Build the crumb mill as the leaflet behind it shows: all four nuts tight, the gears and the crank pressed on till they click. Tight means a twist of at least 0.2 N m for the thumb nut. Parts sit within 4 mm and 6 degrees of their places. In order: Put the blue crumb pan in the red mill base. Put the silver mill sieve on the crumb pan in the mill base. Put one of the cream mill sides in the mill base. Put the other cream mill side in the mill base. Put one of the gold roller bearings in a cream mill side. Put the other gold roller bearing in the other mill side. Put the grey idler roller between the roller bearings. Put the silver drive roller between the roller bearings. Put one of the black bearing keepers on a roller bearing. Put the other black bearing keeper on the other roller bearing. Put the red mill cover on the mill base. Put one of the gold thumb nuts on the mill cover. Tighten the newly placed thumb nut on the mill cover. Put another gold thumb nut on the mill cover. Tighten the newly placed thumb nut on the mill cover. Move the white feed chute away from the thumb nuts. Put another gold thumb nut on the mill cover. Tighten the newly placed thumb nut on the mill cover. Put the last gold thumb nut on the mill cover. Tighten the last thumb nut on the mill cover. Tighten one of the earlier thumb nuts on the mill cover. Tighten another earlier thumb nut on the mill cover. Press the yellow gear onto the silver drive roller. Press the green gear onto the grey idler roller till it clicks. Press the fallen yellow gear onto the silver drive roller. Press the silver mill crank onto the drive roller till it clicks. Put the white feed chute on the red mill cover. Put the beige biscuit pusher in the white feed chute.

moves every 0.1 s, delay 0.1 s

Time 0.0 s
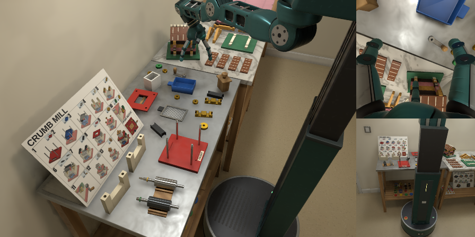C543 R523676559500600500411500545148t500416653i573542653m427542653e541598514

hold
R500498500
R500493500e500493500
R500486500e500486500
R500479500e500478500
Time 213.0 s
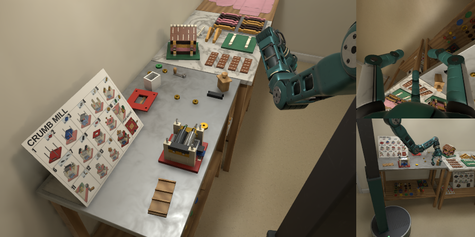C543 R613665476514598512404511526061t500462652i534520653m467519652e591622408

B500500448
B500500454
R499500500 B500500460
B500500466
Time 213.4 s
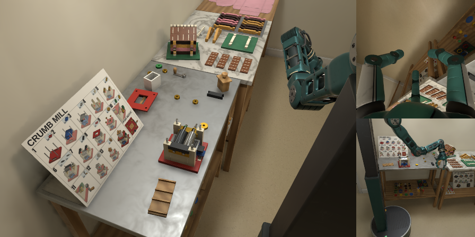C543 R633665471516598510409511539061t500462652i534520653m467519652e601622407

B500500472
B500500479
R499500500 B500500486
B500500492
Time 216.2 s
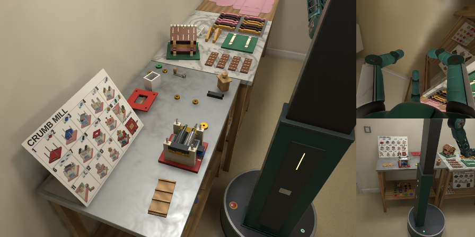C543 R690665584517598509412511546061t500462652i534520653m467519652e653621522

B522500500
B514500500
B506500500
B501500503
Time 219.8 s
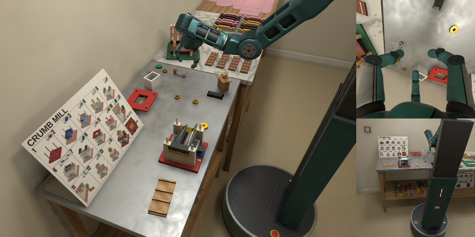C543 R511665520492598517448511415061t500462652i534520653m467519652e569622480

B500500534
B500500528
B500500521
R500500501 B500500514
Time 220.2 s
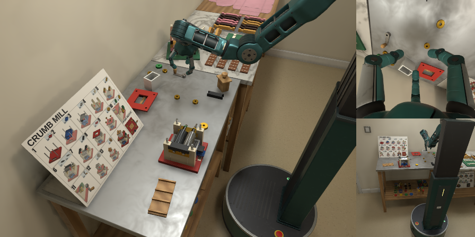C543 R507665511491598517454511412061t500462652i534520653m467519652e568622474

R500500502500501500500 B500500507
B505500502
B517500500
B532500499
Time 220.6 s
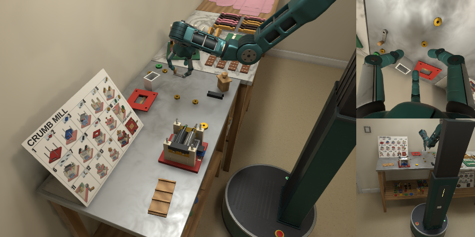C543 R504664510490598517454511412061t500462652i534520653m467519652e564621474

B544500499
R494504502 B547500500
B541500500
B527500500
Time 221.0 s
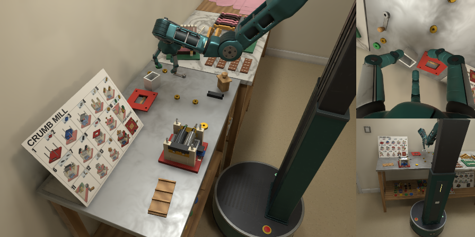C543 R484666518491598517454511412061t500462652i534520653m467519652e547621481

hold
R509494496500500501500
hold
hold
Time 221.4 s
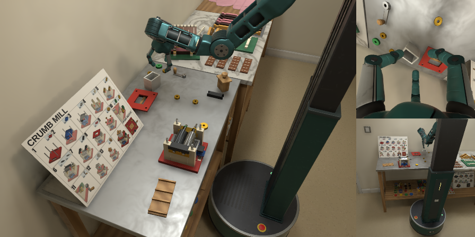C543 R485664518491598517454511412061t500462652i534520653m467519652e545621482

hold
R494504503
hold
hold
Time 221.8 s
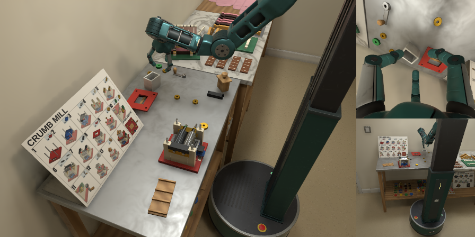C543 R483665519491598516454511412061t500462652i534520653m467519652e545621482

hold
hold
hold
hold
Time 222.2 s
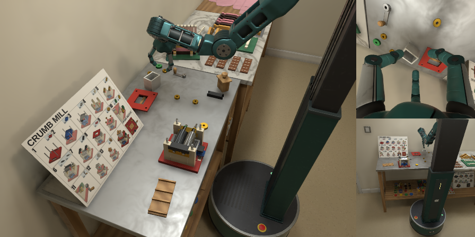C543 R484664518491598517454511412061t500462652i534520653m467519652e545621482

hold
hold
hold
R509504498499499499500t500498500i501501499m498501500
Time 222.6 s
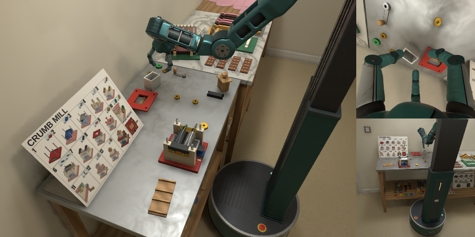C543 R484665518491598516454511412061t500462652i534520653m467519652e545621482

R517509497498499498500
R525513496497499497500
R531515494497498496500
R538517493496496494500
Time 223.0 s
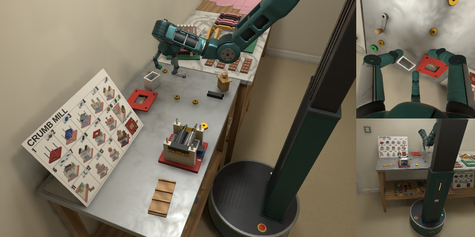C543 R494670516495599513457509410064t500460652i535520652m465520652e553627481

R542517492495496493500
R544518492494496493500
R544519492495496493500
R544520493496497494500
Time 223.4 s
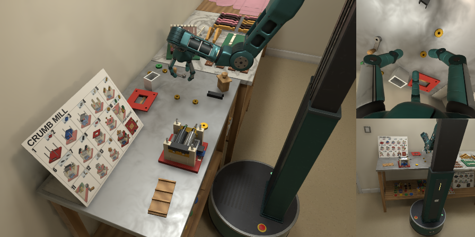C543 R513678513504600505464506407064t500460652i535520652m465520652e567634480

R543520493497498495500
R541519493498499496500
R538517494499499497500
R533514494499500499500
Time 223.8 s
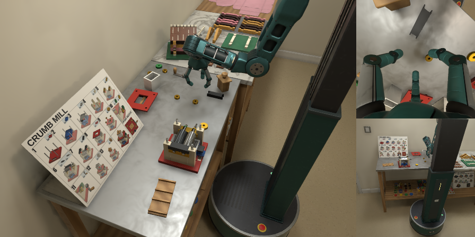C543 R531686510510599502466505406064t500460652i535520652m465520652e583639477

R530512494
R525510495500501499500
R521509496
R516508497
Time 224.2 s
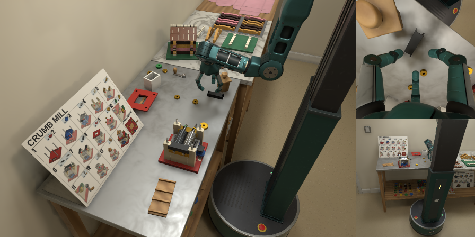C543 R543690508511599501465505406064t500460652i535520652m465520652e594640474

R512506498
R506503499
hold
hold
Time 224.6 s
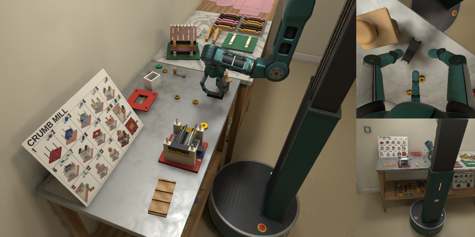C543 R546692507511599501465505406064t500460652i535520652m465520652e597640474

R500500500
hold
hold
R501509500500501500500
R501517500
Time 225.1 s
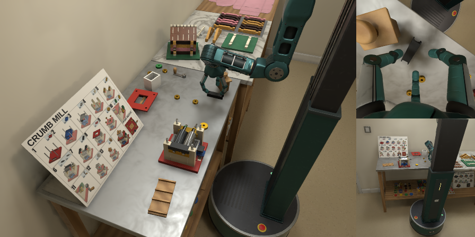C543 R546695507511599501464505407064t500460652i535520652m465520652e597640474

R500519500
R500517500
R500514500
R500510499
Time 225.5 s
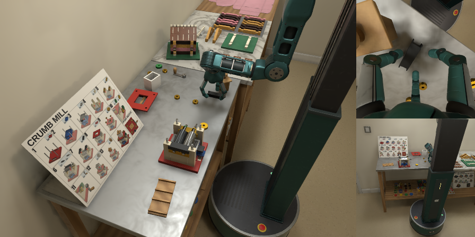C543 R546701507511599501464505407064t500460652i535520652m465520652e597640474

R500505499
R500502500
hold
Rt500503500i498499500m502499500
Rt500505500i496498500m504498500
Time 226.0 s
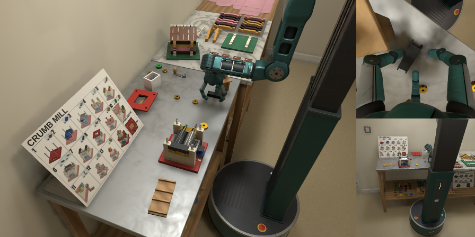C543 R546702507511599501464505407062t500461652i534520652m466520652e597640474

hold
R500500500t500505500i496498500m504498500
Rt500505500i497498500m504498500
Rt500505500i497498500m504498500
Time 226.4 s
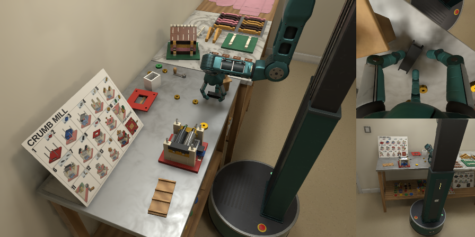C543 R546703507511599501464505407052t500467652i530518652m470517652e597640474

Rt500505500i497498500m504498500
Rt500505500i497498500m504498500
Rt500505500i497498500m504498500
Rt500505500i497498500m504498500
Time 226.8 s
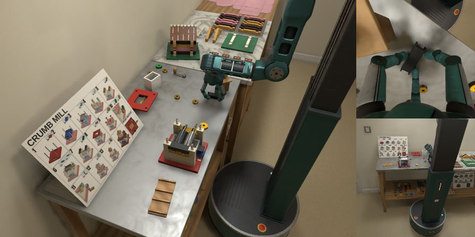C543 R546702507511599501464505407041t500474652i526515652m475514652e597640474

Rt500505500i497498500m504498500
Rt500499500i497498500m499500500
Rt500499499i496498500
hold
Rt500501500i496498500
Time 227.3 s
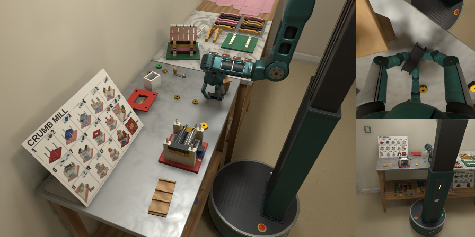C543 R546702507511599501464505407039t500473652i523514652m475514652e597640474

Rt500505499i497498499m505497499
Rt500509497i492495496m510494496
Rt500512495i488493494m514492494
Rm511494496
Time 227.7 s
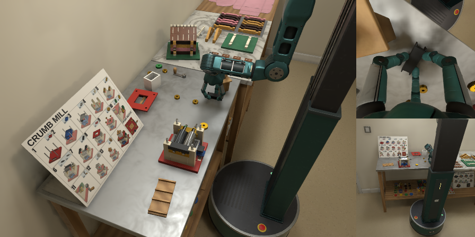C543 R546702507511599501464505407031t500474652i520512651m480512650e597640474

Ri489494495m510494496
Ri492495496
hold
hold
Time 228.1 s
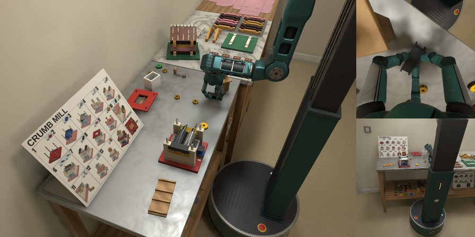C543 R546703507511599501464505407029t500474652i518510650m481511650e597640474

R500498500
R500495500
R500489500
R500482500t500513495i493495497m507495496
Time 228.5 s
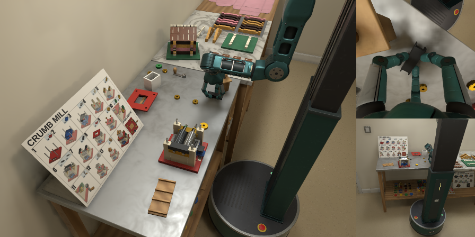C543 R546700507511599501464505407029t500474652i518510650m482511650e597640474

R499475500
R498472499499501501500i493495497m507494496
R496480496499504504500i493495497m507494497
R493491493498506507500i493494497m507494497
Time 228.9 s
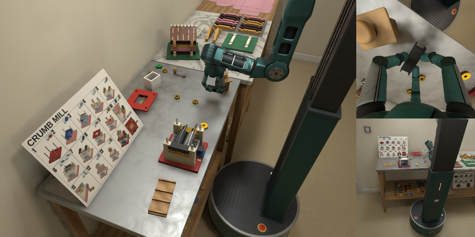C543 R545690506508600500462503408029t500474652i518510650m482511650e597640474

R491500490497509509500i493494497m507494497
R490503488496512510500i493494496m507494496
R490505486495513510500i493494496m507494496
R490506486495514510500i493494496m507494496
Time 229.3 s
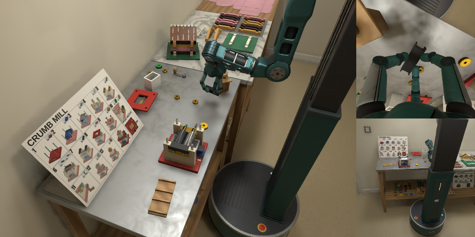C543 R540691500491599494446490417029t500474652i518510650m482511650e599640473

R490506486495514510500i494494496m507494496
R491505487495515510500i494494497m506493497
R491505488494515509500i494494497m506493496
R491505488494515508500i494494497m506493496
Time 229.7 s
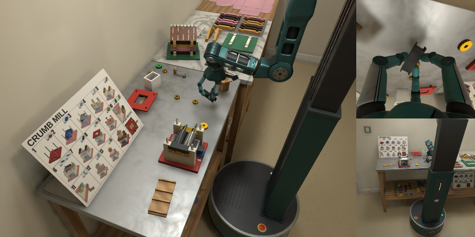C543 R536693495477597490432477430029t500474652i518510650m482511650e601640473

R492504489495516507500i494493497m506493496
R493503489494516506500i494493497m506493497
R493503490494516506500i494493497m506493497
R493503491494517506500i494493496m506493496
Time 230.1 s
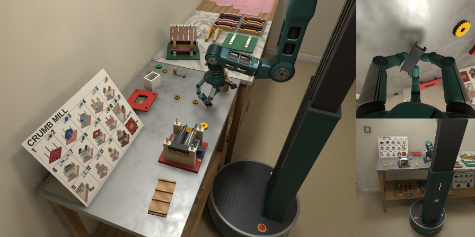C543 R532695490464593490419463454029t500474652i518510651m482511650e602640472

R494503491494516505500i494493496m506492496
R495502492495516504500i494493496m506492496
R495501492495517503500i495493497m506492497
R495501493494517503500i495493497m506492497
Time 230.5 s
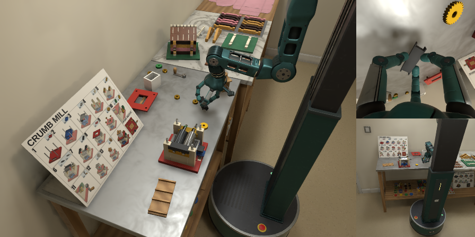C543 R529696486457590493413457475029t500474652i518510650m482511650e603640472

R496501493494517502500i495493497m505492496
R496501494494517502500i495493497m505492496
R496500494495517502500i495493497m505492496
R497500494495517501500i495493497m505492497
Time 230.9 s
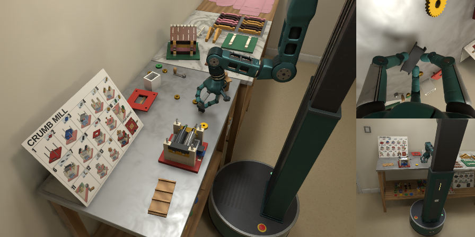C543 R527696484453588497412453502029t500474652i518510650m482511650e604640472

R498499494494517500500i495493497m505492497
R498499494494517500500i495493497m505492497
R498499494495517500500i496493497m505492497
R499499494495517499500i496493497m505492496
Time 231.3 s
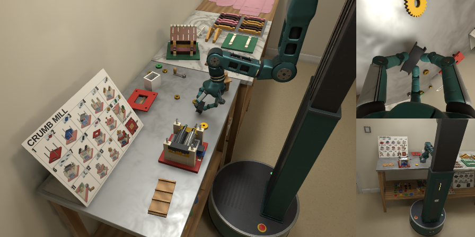C543 R527696481453588503416454529029t500474652i518510650m482511650e604640472

R499498494494517498500i496493497m505492496
R499497494494517498500i496493497m505492497
R499497493495517498500i496493497m505492497
R499497493495517497500i496493497m505492497
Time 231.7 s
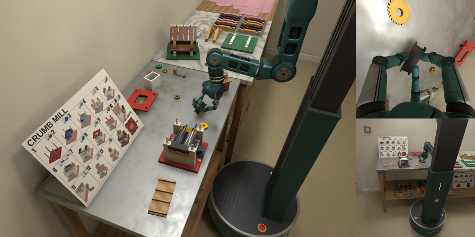C543 R526695478458590508427461556029t500474652i518510650m482511650e603640473

R500496493495517496500i496493498m505492497
R500495492495517496500i496492498m504492497
R499494491495517496500i496492498m504492497
R499493491495517496500i496492497m504492497
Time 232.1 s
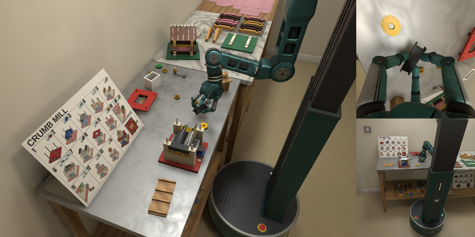C543 R526693475465593511440469574029t500474652i518511651m482511650e601640473

R499492490495517496500i496492497m504492497
R499491489495517496500i496492497m504492497
R499489489496517495500i496492497m504492497
R498488488496517495500i497492497m504492497
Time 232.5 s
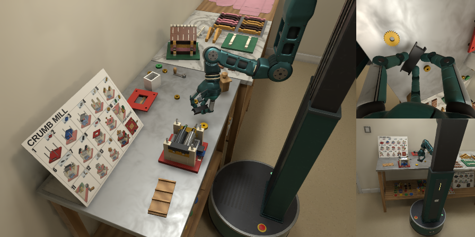C543 R526688470477596513462479590029t500474652i518510651m482511650e598640473

R497487486495517495500i497492497m504491497
R497485484495517495500i497492497m504491497
R496483482496517495500i497492497m504491497
R494481480496517496500i497492497m504491497
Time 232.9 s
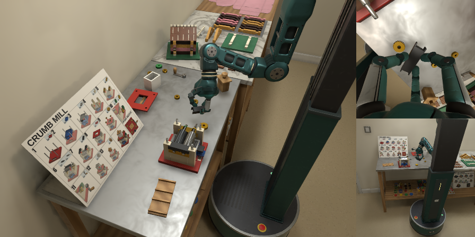C543 R525682463486598512482486597029t500474652i518511651m482511650e594640473

R493479478495517496500i497492498m504491497
R492477476494517497500i497492498m503491497
R491476472494517498500i497492498m503491497
R489476470495516499500i497492497m503491497
